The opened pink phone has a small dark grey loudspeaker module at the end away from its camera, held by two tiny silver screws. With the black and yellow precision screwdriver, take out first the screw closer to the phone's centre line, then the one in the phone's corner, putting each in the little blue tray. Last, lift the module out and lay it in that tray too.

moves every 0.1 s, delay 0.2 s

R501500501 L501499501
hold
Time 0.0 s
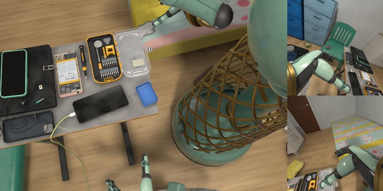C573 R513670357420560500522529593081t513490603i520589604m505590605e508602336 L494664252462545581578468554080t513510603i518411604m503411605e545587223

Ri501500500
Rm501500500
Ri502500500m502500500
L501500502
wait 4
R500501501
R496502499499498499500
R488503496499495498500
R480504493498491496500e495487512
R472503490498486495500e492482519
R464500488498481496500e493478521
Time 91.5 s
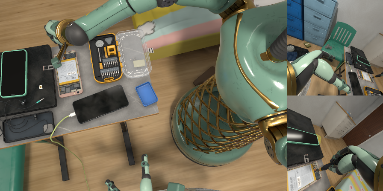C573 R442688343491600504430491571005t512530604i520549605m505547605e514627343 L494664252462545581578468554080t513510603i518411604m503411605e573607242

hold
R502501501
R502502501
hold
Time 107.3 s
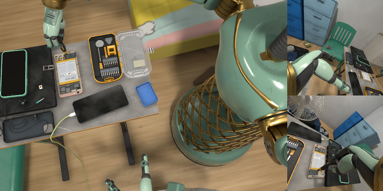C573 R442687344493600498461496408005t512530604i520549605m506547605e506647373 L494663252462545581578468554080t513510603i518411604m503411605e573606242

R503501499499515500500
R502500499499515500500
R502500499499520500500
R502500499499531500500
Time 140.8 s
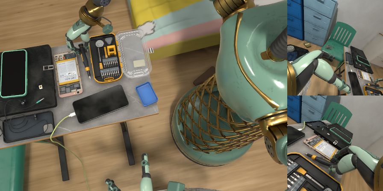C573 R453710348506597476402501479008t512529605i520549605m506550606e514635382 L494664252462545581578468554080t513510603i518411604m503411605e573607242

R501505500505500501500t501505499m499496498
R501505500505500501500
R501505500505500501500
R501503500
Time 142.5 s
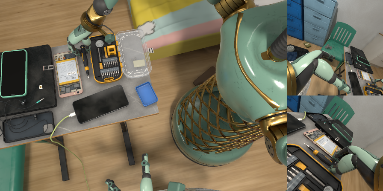C573 R453713348503599487402500479010t512527606i520549605m506549605e512632374 L494663252462545581578468554080t513510603i518411604m503411605e573607242

Rt500496500i500505500m500505501
Ri500502500
Rt500496500m500504501
Rm500505501
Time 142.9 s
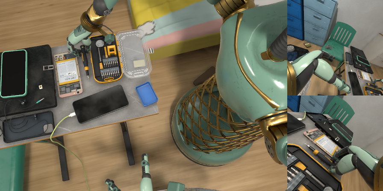C573 R453713348503599487402500479016t512524606i520554605m505552605e512632374 L494664252462545581578468554080t513510603i518411604m503411605e573607242

Rt501497500
R501500500t501498499m500504501
R501498500
R501494500m500503501
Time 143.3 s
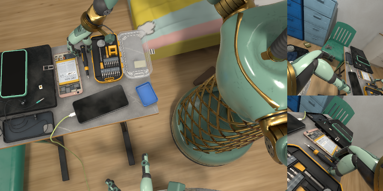C573 R453713348503599487402500479019t512522605i520553605m505554605e512632374 L494663252462545581578468554080t513510603i518411604m503411605e573607242

R501488500
R501483500t500501501m500498500
R501480500t500503500m500497499
R502480500
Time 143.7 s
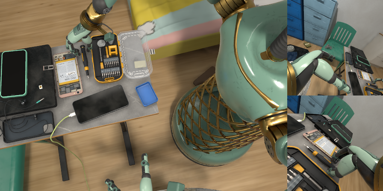C573 R453710348503599487402500479022t513521604i520553605m505557606e514629375 L494664252462545581578468554080t513510603i518411604m503411605e573607242

R502484500t500503500
R501489500t500502500
R501494500
R501498500
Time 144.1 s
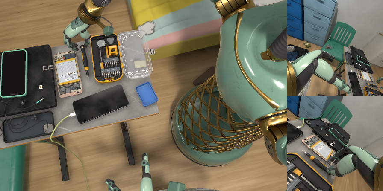C573 R453702348503599487402500479017t513524605i520553605m505554605e516626376 L494663252462545581578468554080t513510603i518411604m503411605e573607242

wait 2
Ri500501500
Rt499497500i499506501m500497498
Rt499486502i498517503m499487488
Rt499474501i495527501m499481472
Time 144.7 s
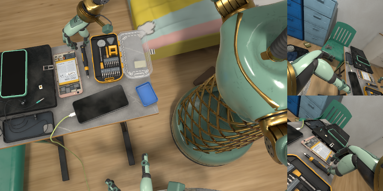C573 R453701348503599487402500479018t513524605i520555606m505554605e516626376 L494663252462545581578468554080t513510603i518411604m503411605e573607242

Rt500470498i496528497m500486467
Rt501478497i495518496m501495474
Rt501488497m501500486
hold
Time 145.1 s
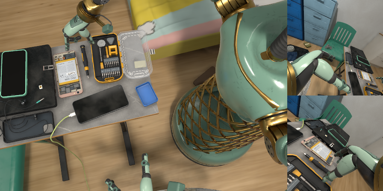C573 R453701348503599487402500479053t512495605i515585605m505535570e516626376 L494663252462545581578468554080t513510603i518411604m503411605e573607242

Ri499502499m500501496
hold
hold
hold
hold
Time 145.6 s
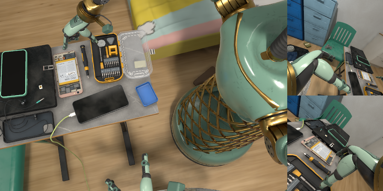C573 R453701348503599487402500479059t513490603i513587605m505537563e516626376 L494663252462545581578468554080t513510603i518411604m503411605e573607242

R499501499501504500500t500503501i500498501
R497502498501508500500t500509499i500492497
R496503497502511500500t500514495i500488492
R494504497503514499500t500514489i500488488
R492504497503516499500t500512488i500490489
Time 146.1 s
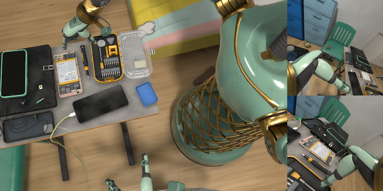C573 R452702348502599487401501487050t513496604i513580605m505537563e515624369 L494663252462545581578468554080t513510603i518411604m503411605e573607242

R492504497503517500500t500511491i500490493
R492504497503517500500t501510495i501490497
R492504497503517500500t501509498i501489499
R492504497503517500500t501511499i501488500
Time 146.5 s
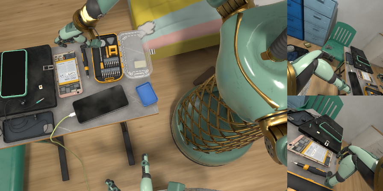C573 R448704346501600492401502512026t513512591i513565592m505537563e513625353 L494664252462545581578468554080t513510603i518411604m503411605e573607242

R492504497503517500500i501489500
R492504498503516500500t500505500i500495500
R493504498503516500500t500505500i500496500
R494504498503514500500t500504500i500499500
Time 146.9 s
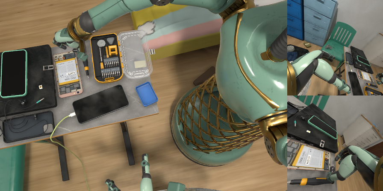C573 R444706345500600496407502538008t514524590i515552592m505537563e512632341 L494664252462545581578468554080t513510603i518411604m503411605e573607242

R495504498502511500500t500497500i501496499m500500499
R497507499501507500500t500499500i500499500m500500499
R500511500501503501500t500502500m500500501
R501512501m500500501
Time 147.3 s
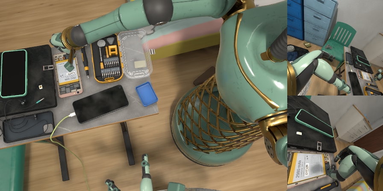C573 R441708344500600499416501555005t514525590i515549591m505537562e511639336 L494664251462545581578468554080t513510603i518411604m503411605e573607242

R501511501500500500500t500504500
Rt500501499i500498499m500500499
R502502502t500501500i500499500m500500499
Rt500501499i500498499
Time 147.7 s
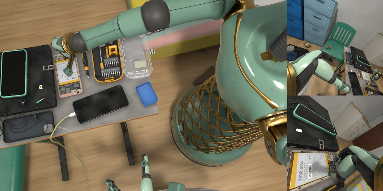C573 R441712344500600500417500556002t514529590i515549592m505537563e510642335 L494664251462545581578468554080t513510603i518411604m503411605e573607242

Rt500501500i500501500m500500501
Rm500500501
Rt500500501
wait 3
R501499502
hold
hold
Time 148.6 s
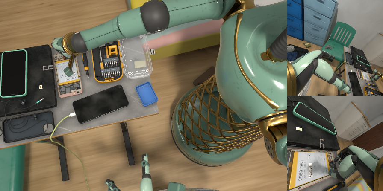C573 R441713344500600500417500556001t514529591i515549591m505536562e510642336 L494664251462545581578468554080t513510603i518411604m503411605e573607242

hold
R501503500
R500505499
R500506499
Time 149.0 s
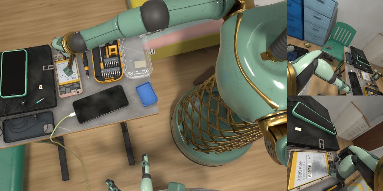C573 R441713344500600500417500556001t514529591i515549591m505536562e510642336 L494664251462545581578468554080t513510603i518411604m503411605e573607242

R502506501
R502503501
hold
hold
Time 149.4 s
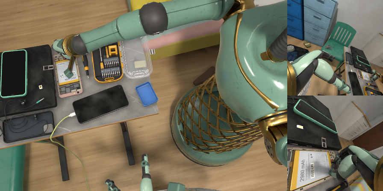C573 R440715344500600500417500556001t514529591i515549591m505536562e509644335 L494664251462545581578468554080t513510603i518411604m503411605e573607242

R501501501
hold
R502501501
R502502501
hold
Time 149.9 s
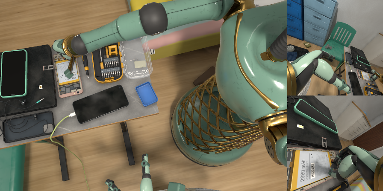C573 R440715344500600500417500556001t514529591i515549591m505536562e509644335 L494664251462545581578468554080t513510603i518411604m503411605e573607242

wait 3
R501500501
Rt500504500i500496500
hold
Rt500504500i500495500
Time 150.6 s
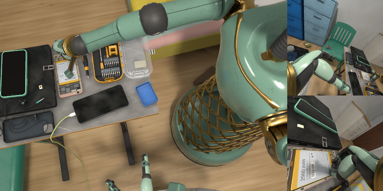C573 R441716344500600500417500556000t514530590i515549591m505536562e509645335 L494664251462545581578468554080t513510603i518411604m503411605e573607242

Rt500503500i500495500
Rt500503500
Rt500500499i500499499
Rt501502498i501497497m500500498
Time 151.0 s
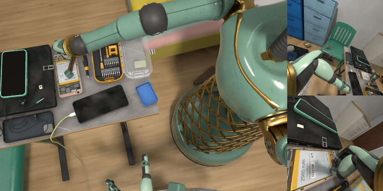C573 R440716344500600500417500556000t514534591i516544592m505536562e509645335 L494664251462545581578468554080t513510603i518411604m503411605e573607242

Rt501503498m500500497
R501499501
Rm500500497
Rm500500497
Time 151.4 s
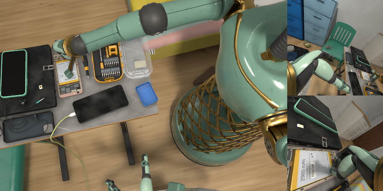C573 R440716344500600500417500556000t515534590i516544591m505536560e509645335 L494664252462545581578468554080t513510603i518411604m503411605e573607242

hold
Rm500500497
R502499501
R502498501m500500498
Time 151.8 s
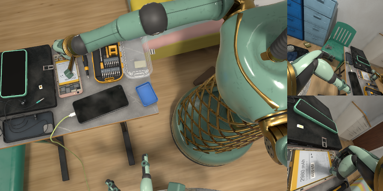C573 R440715344500600500417500556000t515534590i516544591m505537557e509645335 L494664252462545581578468554080t513510603i518411604m503411605e573607242

R501496501m500501498
R501495501
R502494501
R502492501
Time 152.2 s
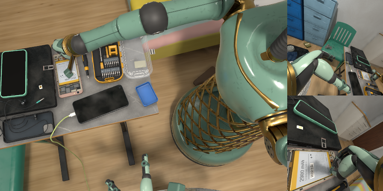C573 R440714344500600500417500556000t515534590i516544591m505537554e509644335 L494664251462545581578468554080t513510603i518411604m503411605e573607242

R502491501
R501493501
R501497501
hold
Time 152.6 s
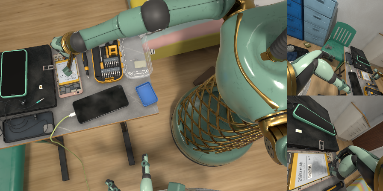C573 R441711344500600500417500556000t515534590i516544591m505538554e510641336 L494664251462545581578468554080t513510603i518411604m503411605e573607242

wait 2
Re496501509
Re495499514
Re495500514
Re495501514
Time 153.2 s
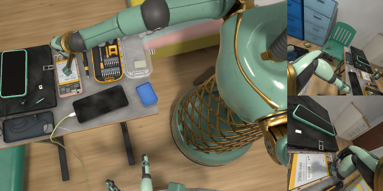C573 R440711344500600500417500556000t515534590i516544591m505538554e509640339 L494664251462545581578468554080t513510603i518411604m503411605e573607242

Re495502515
Re495503516
Re495504516
R503492500
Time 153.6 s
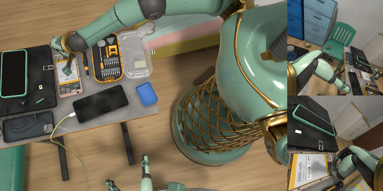C573 R440710344500600500417500556000t515534590i516544591m505538554e508639345 L494664252462545581578468554080t513510603i518411604m503411605e573607242

R506484499500501500500
R518484493499503499500e507483499
R530490487499505499500e512479493
R538495484499506499500
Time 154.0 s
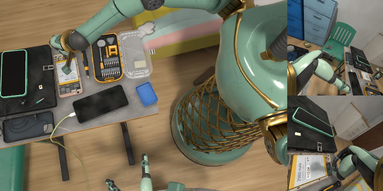C573 R442706343500600500418500557000t515534590i516544591m505538554e509634347 L494664252462545581578468554080t513510603i518411604m503411605e573607242

R542498483499507499500
R543500482499508498500e516484484
R543501482499508498500e515488486
R542501483499507498500
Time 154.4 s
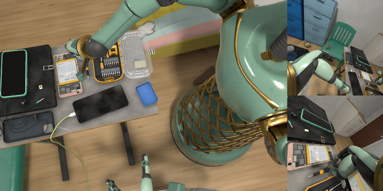C573 R459704335501600498424502565000t515534590i516544591m505538554e517624340 L494664251462545581578468554080t513510603i518411604m503411605e573607242

R542501483498507498500
R543501483498508498500e511492494
R543501482499508498500e506494500
R542500482499507498500e504497500
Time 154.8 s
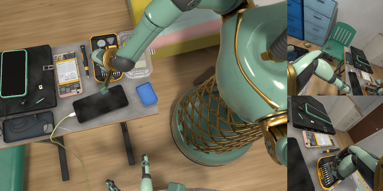C573 R477704327502600496432504573000t515534590i516544591m505538554e525619334 L494664251462545581578468554080t513510603i518411604m503411605e573607242

R542500482498507498500e506497496
R542501482498507498500e509498491
R541502483499507497500e505501492
R533505487499506497500e498506495
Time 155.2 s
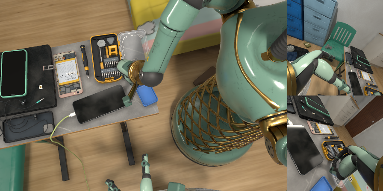C573 R495704319502600494440506580000t515534590i516544591m505538554e530616332 L494663252462545581578468554080t513510603i518411604m503411605e572607242

R524511491499505498500e492510495
R514515495e488513495
R506516498e487514496
R502511500e490510498
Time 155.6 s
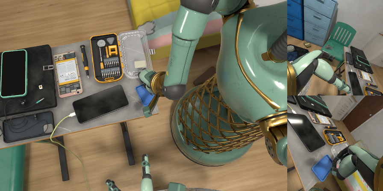C573 R508707313504600493447508584000t515534590i516544591m505538554e528620329 L494663251462545581578468554080t513510603i518411604m503411605e572607242

hold
hold
hold
R501505502
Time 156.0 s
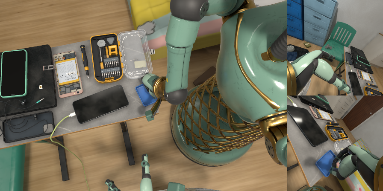C573 R508711313505600493447509584000t515534590i516544591m505538554e526622329 L494664251462545581578468554080t513510603i518411604m503411605e572606242

R501510502
R500511502
R500509501t500502499i500497499
Rt500501500i500499500
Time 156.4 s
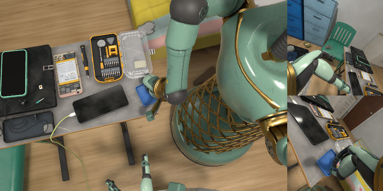C573 R508714313505600493447509584000t515534590i516544591m505538554e525624327 L494664251462545581578468554080t513510603i518411604m503411605e572607242

R501501501t500499500i500501500
Rt500498500i500503500
Rt500497500i500505500m500500502
Rt500497500m500499505
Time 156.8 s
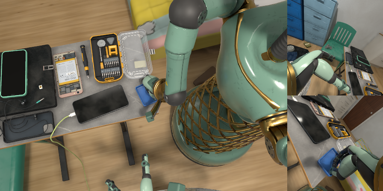C573 R509715313505600493447509584000t514533590i516545591m505538554e525625327 L494664251462545581578468554080t513510603i518411604m503411605e572606242

Ri499503500m500500505
Rt500498500m500500505
Rm500500504
hold
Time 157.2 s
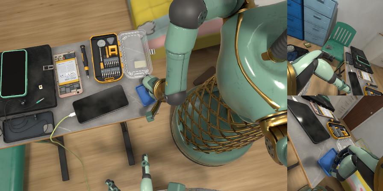C573 R509715313505600493447509584000t514530590i515550591m505537559e525624327 L494664251462545581578468554080t513510603i518411604m503411605e572606242

hold
R500497501
R500493501m500500501
R501488501
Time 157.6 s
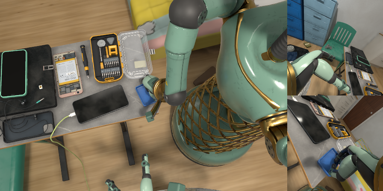C573 R508715313505600493447509584001t514530590i515550592m505537562e525624327 L494664251462545581578468554080t513510603i518411604m503411605e572606242

R501484501
R501481501
R501481501e501492512
R501484501
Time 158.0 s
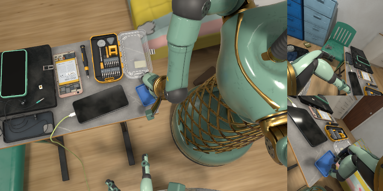C573 R508708313505600493447509584001t514529590i515550592m505537562e527620330 L494664251462545581578468554080t513510603i518411604m503411605e572607242

R500489501
R500495501
hold
hold
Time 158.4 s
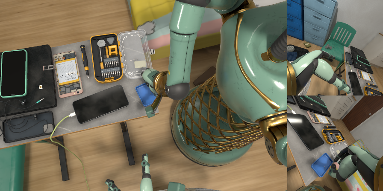C573 R508703313505600493447509584001t514529590i515550592m505537562e527617333 L494664251462545581578468554080t513510603i518411604m503411605e572607242

R501500501
hold
Rt500497504i499504505m500500503
Rt500487512i500516513m499502517
Rt501475514i502529513m498518535
Rt499468509i504531507m499541538
Rt499473502i505522500m501549524
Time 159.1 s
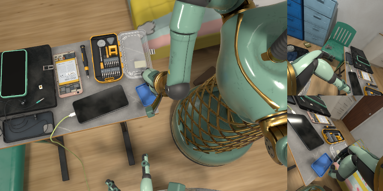C573 R509703313505600493447509584014t514522598i514561602m505536574e527617333 L494664251462545581578468554080t513510603i518411604m503411605e573607242

Rt498484499i504511498m502533507
Rt499492498m501518500
hold
Rm500504500
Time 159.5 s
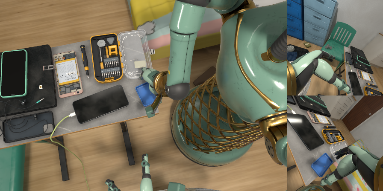C573 R509703313505600493447509584081t513491604i519586605m505584605e527617333 L494664251462545581578468554080t513510603i518411604m503411605e573607242

hold
hold
hold
R492497506501497501500t500508501i500497500m500497500
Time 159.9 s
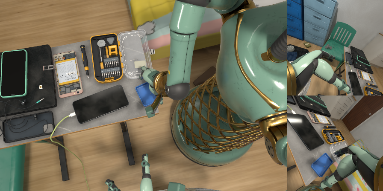C573 R509703313505600493447509584081t513489603i520587605m505589605e527617333 L494664251462545581578468554080t513510603i518411604m503411605e573607242

R481494511502494503500t500517501i500488500m500488500
R471491517504491504500t500516501m500488500
R464489521505489505500t500514500i500493499m500488500
R460487523506488506500t500513500i500491499m500488500e493498516
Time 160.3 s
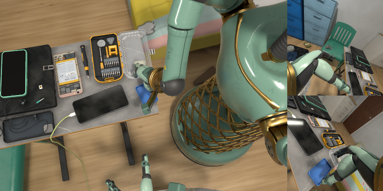C573 R501700317502600496440504580063t513503604i520576606m505580605e527616337 L494664251462545581578468554080t513510603i518411604m503411605e573607242

R459487524506487506500t500513500i500488500m500488500e492499518
R459488525505485506500t500511500i500488500m500488500e494499518
R461490524504483505500t500510500i500488500m500488500e494499520
R468494521502483504500t500508500i500489500m500488500e494500522
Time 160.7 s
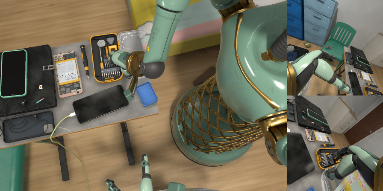C573 R482695328494600504425493566035t513517604i520565605m505566605e524615345 L494664251462545581578468554080t513510603i518411604m503411605e573607242

R475497519500482502500t500501500i500498500m500498500
R480500516498482500500t500499500i500497500m500497500
R484502513497482499500t500500499
R487503512497483499500t500505499i500496499m500496499
